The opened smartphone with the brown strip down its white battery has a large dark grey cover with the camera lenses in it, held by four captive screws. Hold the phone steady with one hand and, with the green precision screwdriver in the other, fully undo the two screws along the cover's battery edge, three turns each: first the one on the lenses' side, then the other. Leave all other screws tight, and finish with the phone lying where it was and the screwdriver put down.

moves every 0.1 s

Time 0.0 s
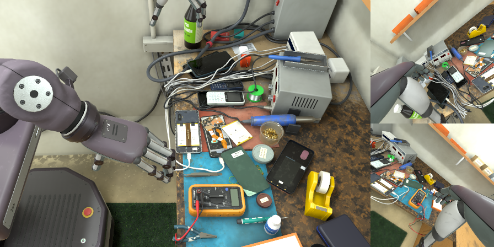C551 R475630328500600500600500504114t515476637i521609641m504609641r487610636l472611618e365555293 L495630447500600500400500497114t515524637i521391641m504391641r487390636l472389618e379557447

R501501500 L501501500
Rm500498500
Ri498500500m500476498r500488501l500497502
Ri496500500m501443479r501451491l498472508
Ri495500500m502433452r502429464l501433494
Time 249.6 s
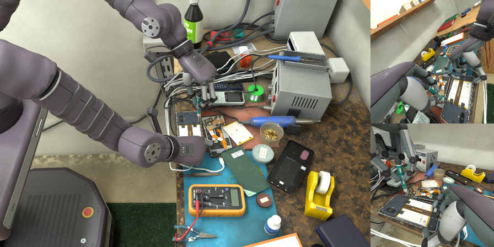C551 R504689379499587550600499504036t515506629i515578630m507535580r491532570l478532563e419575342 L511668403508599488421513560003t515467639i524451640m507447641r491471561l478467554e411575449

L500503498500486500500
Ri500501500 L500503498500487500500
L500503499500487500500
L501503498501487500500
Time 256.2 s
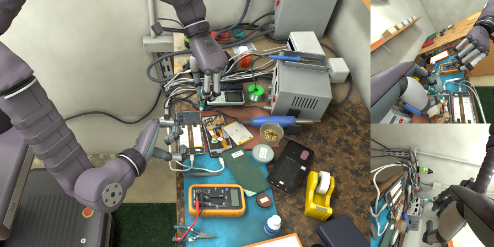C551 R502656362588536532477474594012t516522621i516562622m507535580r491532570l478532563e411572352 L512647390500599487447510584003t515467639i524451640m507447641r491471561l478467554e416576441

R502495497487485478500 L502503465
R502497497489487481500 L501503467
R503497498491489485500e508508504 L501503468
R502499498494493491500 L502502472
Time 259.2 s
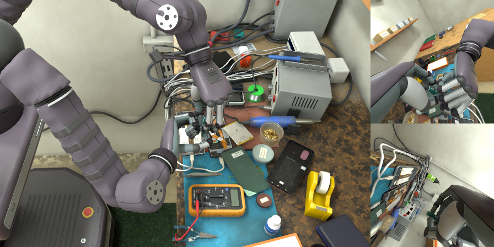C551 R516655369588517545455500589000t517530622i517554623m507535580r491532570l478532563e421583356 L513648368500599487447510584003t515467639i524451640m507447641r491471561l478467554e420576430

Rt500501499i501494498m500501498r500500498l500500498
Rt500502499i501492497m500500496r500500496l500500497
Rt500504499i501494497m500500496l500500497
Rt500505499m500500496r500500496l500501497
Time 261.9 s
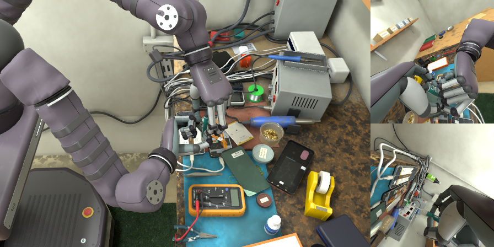C551 R516655369588517545454500589000t517530622i517551623m507538566r490534558l477536552e421583356 L513648368500599487447510584034t515483639i523434641m507433640r491468570l478468563e420576430

hold
Rr500499501
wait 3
L501489500
L501475500
L502460500
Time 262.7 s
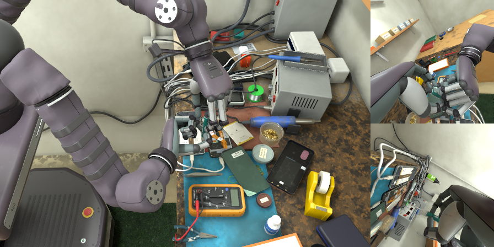C551 R516655369588517545454500589000t517530622i517551623m507538566r490533559l477536552e421583356 L513642368500599487447511584034t515483639i523434641m507433640r491468570l478468563e419576430

L501454502500499500500
L496459514502494500500
R501502500501501500500 L490468527503489501500
R502501497504505504500 L486480539504484502500
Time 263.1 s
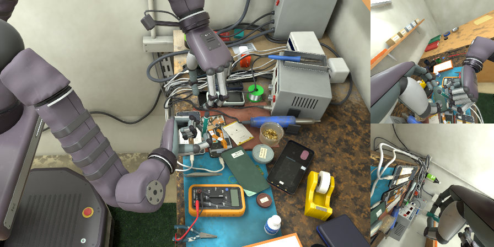C551 R516655369588517544455499589000t517530622i517551623m507538566r490533559l477536552e421583356 L510628374500599490440508579034t515483639i523434641m507433640r491468570l478468563e413570430

R504501494508509508500 L485488545504482502500
R506501491512514513500 L484493547505481502500
R506501489515517515500 L484494548505480501500
R507501488516518516500 L484495544505481501500
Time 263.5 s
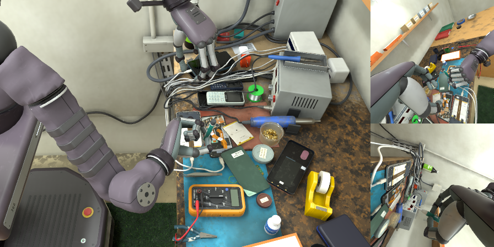C551 R518656365591525532473479594000t517530622i518551623m507538566r490533559l477536552e420580353 L504625391501600495422503563034t515483639i523434641m507433640r491468570l478468563e400563435

R507501487517519517500 L485495540505483502500
R508501487517519517500 L488496534504486502500
R508501487517519517500e488486494 L491497528504489501500
R508500488516519517500e487486495 L495499517502493501500
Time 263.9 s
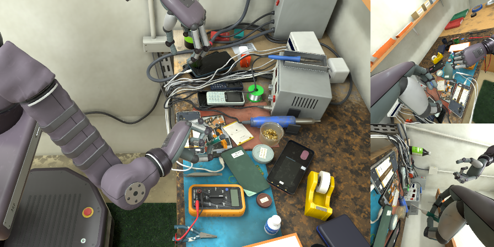C551 R520656359590539517502457590000t517530622i518551623m507538566r490533559l477536552e417576350 L499623404500600500413500548034t515483639i523434641m507433640r491468570l478468563e391559437

R508500487516519517500e487486495
R508500487516519517500
R509500486516519517500 L501501500501500500500
R509500487516519517500 L501501500
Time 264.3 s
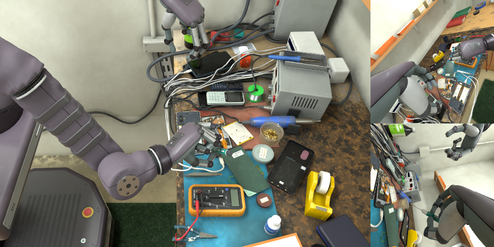C551 R523657354583556506533443575000t517530622i518551623m507538566r490533559l477536552e414572347 L499623405499600500412499547034t515483639i523434641m507433640r491468570l478468563e390558437

R509500486517519517500
R509500486517519517500
R510500486516519517500
R510499486516520517500
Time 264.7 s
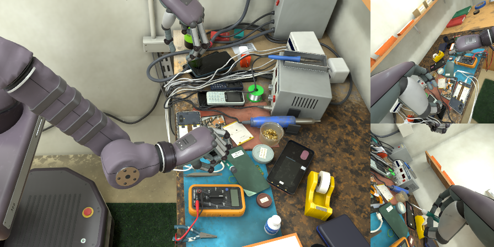C551 R525657348570572501561440551000t517530622i518551623m507538566r490533559l477536552e411568344 L499623405499600501412499547034t515483639i523434641m507433640r491468570l478468563e390558437

R510501486516520517500
R511502486515521515500
R511504486514523512500e496504521
R512506488513525509500e496512538
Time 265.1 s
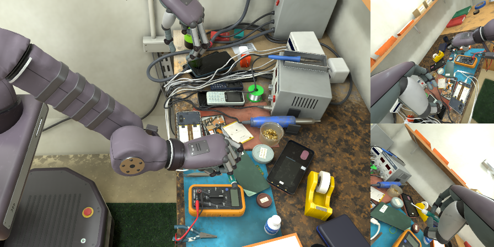C551 R528658343556583500581445520000t517530622i518551623m507538566r490533559l477536552e409568346 L499623405499600501412499547034t515483639i523434641m507433640r491468570l478468563e390558437

R512508489512527507500
R512508489511528507500
R512508490510528506500
R513507490510528506500
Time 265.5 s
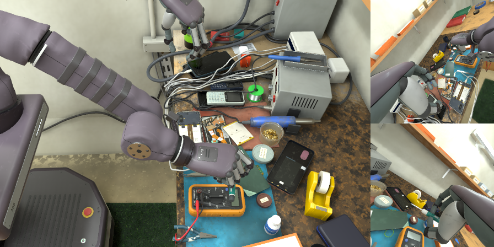C551 R531661339547588495587453483000t517530622i518551623m507538566r490533559l477536552e409577364 L499623405499600501412499547034t515483639i523434641m507433640r491468570l478468563e390558437

R513507490510528506500
R514506491510528506500
R514506491510527506500
R513507491510527506500
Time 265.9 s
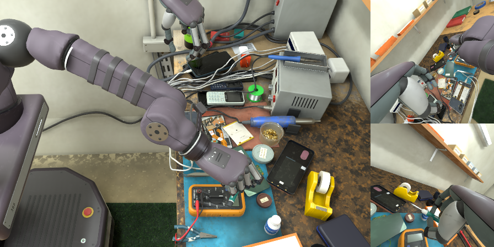C551 R535664335538592493578464448000t517530622i518551623m507538566r490533559l477536552e412603385 L499623405499600501412499547034t515483639i523434641m507433640r491468570l478468563e390558437

R512509489510528506500
R512510488510528506500
R512509488510528506500
R513509487511528507500
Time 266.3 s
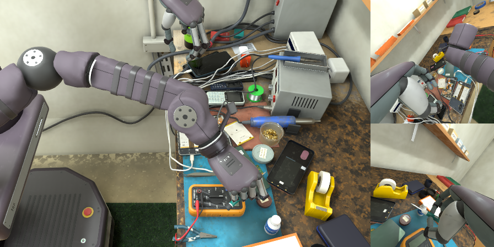C551 R539667332528596494557478421000t517530622i518551623m507538566r490533559l477536552e420621385 L499623405499600501412499547034t515483639i523434641m507433640r491468570l478468563e390558437

R513509487511528507500
R513509487511528507500
R512511487511527506500
R514521488509523505500
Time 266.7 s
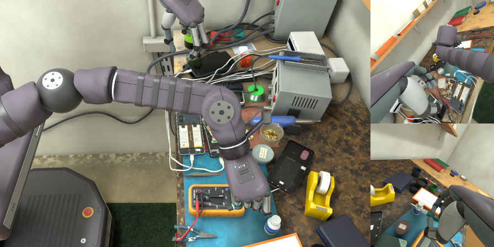C551 R543670328519598499527494404000t517530622i518551623m507538566r490533559l477536552e433625372 L499623405499600501412499547034t515483639i523434641m507433640r491468570l478468563e390558437

R515533491507518504500
R513541495505511503500
R510541498
R506535500
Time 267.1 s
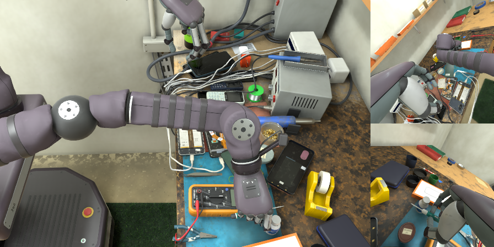C551 R546684326516599502514500401000t517530622i518551623m507538566r490533559l477536552e442633359 L499623405499600501412499547034t515483639i523434641m507433640r491468570l478468563e390558437

R504528500
R502517500
R502509500
R501503500
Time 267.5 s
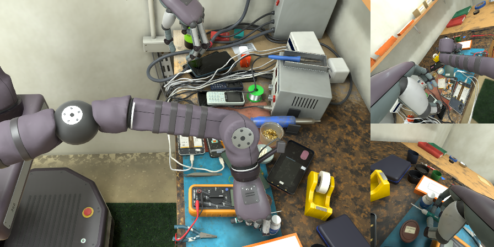C551 R547689326516599502514500401000t517530622i518551623m507538566r490533559l477536552e442636359 L499623405499600501412499547034t515483639i523434641m507433640r491468570l478468563e390558437

hold
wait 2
R502503500
R502504500
R501506500
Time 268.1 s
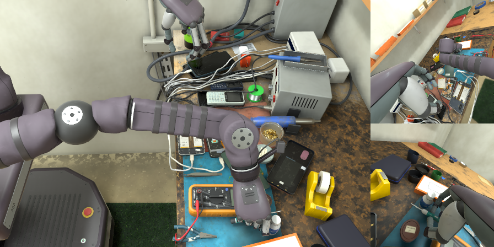C551 R547689326516599502515500401000t517530622i518551623m507538566r490533559l477536552e442636359 L499623405499600501412499547034t515483639i523434641m507433640r491468570l478468563e390558437

R501507500
R501507500
R502507500
R502508500
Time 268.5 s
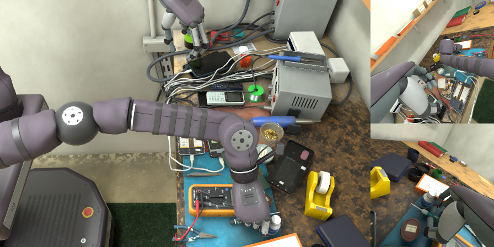C551 R547691326516599502515500401000t517530622i518551623m507538566r490533559l477536552e442637359 L499623405499600501412499547034t515483639i523434641m507433640r491468570l478468563e390558437

R502508500
R501508499
R501507499
hold
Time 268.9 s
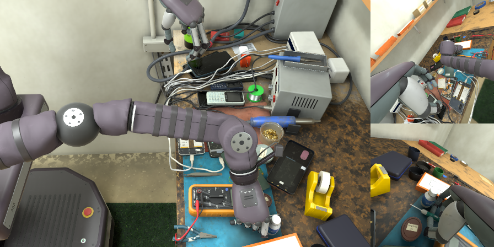C551 R547693326516599502515500401000t517530621i518551623m507538566r490533559l477536552e442638359 L499623405499600501412499547034t515483639i523434641m507433640r491468570l478468563e390558437

R501501500
Ri500495498r501499500
Ri501495498
hold
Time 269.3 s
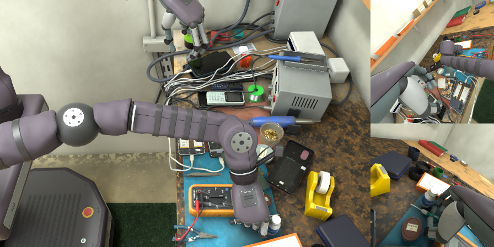C551 R547693326516599502515500401000t517530622i517551623m507538566r491533559l477536552e442638359 L499623405499600501412499547034t515483639i523434641m507433640r491468570l478468563e390558437

Rr500499501
R502502499
Rt500502499i500497498
Rt500501500i500499500r500501499
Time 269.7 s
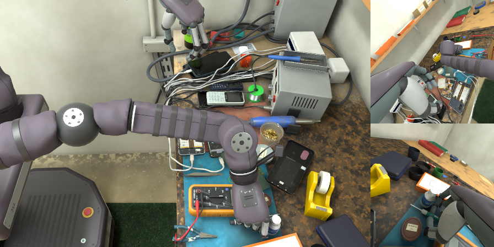C551 R547693326516599502515500401000t517530622i518552623m507538566r491532560l477536552e442638359 L499623405499600501412499547034t515483639i523434641m507433640r491468570l478468563e390558437

R501501500t500498500i500502500
Rt500495501i500504500
Rt499491500i499510499m500499503r500500502l500499502
Rt498491501i498509499m500498508r500499506l501498505
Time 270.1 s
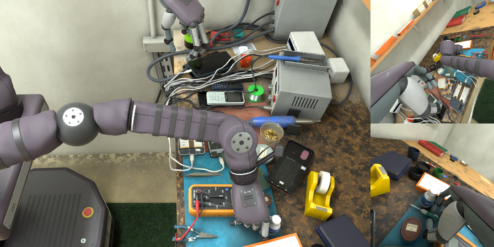C551 R547693326516599502515500401010t517523622i517559623m507537567r491533560l477535553e442638359 L499623405499600501412499547034t515483639i523434641m507433640r491468570l478468563e390558437

Rt498494500i498505500m500497509r500498507l501498505
Rt499498499i499501500m500498509r500499507l501499506
Rm500500506r500501505l500499505
Rt500502500m499500504r500501504l500498505
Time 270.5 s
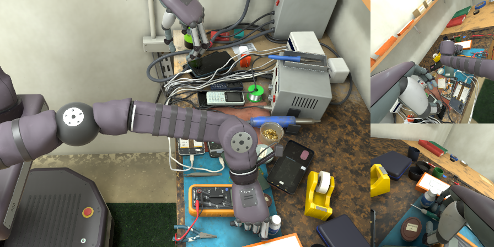C551 R547693326516599502515500401014t515519621i516561623m507535578r491532568l478533560e442638359 L499623405499600501412499547034t515483639i523434641m507433640r491468570l478468563e390558437

Rt500503500
Rm500500501
R502498499
R502490499
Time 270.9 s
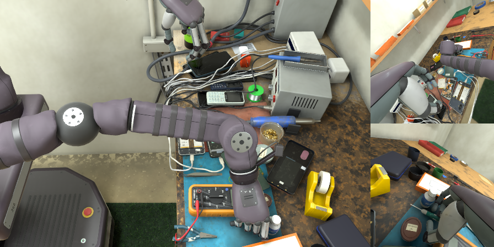C551 R547692326516599502515500401011t515522621i516562623m507535579r491532570l478531562e442638359 L499623405499600501412499547034t515483639i523434641m507433640r491468570l478468563e390558437

R501478500m500500501
R499465500
R493457500
R485454499
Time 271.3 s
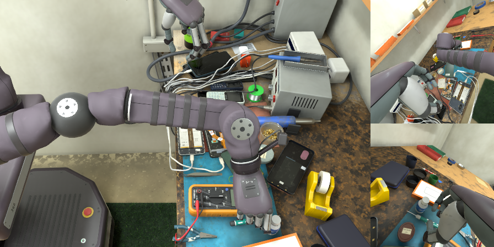C551 R545679326516599502515500401011t515522621i516562623m507535580r491532570l478531562e441631360 L499623405499600501412499547034t515483639i523434641m507433640r491468570l478468563e390558437

R478457499
R477463500
R481474500e482480521
R490487499e490492512
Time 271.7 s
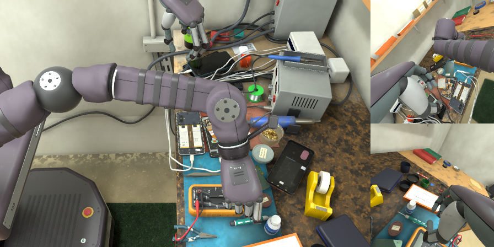C551 R537666326516599502515500401011t515522621i516562623m507535580r491532570l478531562e435620368 L499623405499600501412499547034t515483639i523434641m507433640r491468570l478468563e390558437

Re495499506
hold
R501501500
hold
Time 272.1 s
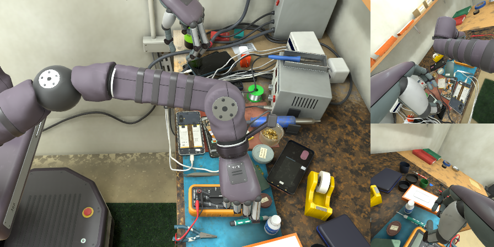C551 R537666326516599502515500401011t515522621i516562623m507535580r491532570l478531562e434620369 L499623405499600501412499547034t515483639i523434641m507433640r491468570l478468563e390558437

hold
hold
hold
hold
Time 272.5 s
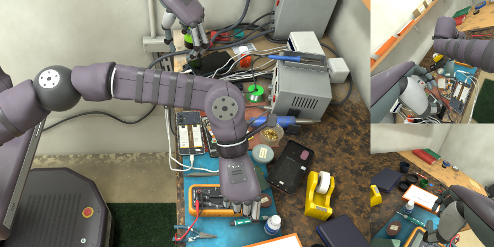C551 R537666326516599502515500401011t515522621i516562623m507535580r491532570l478531562e434620369 L499623405499600501412499547034t515483639i523434641m507433640r491468570l478468563e390558437

hold
hold
hold
hold
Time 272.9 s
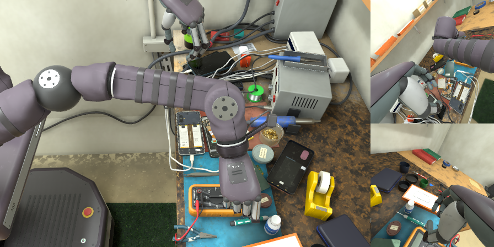C551 R537666326516599502515500401011t515522621i516562623m507535580r491532570l478531562e434620369 L499623405499600501412499547034t515483639i523434641m507433640r491468570l478468563e390558437

done
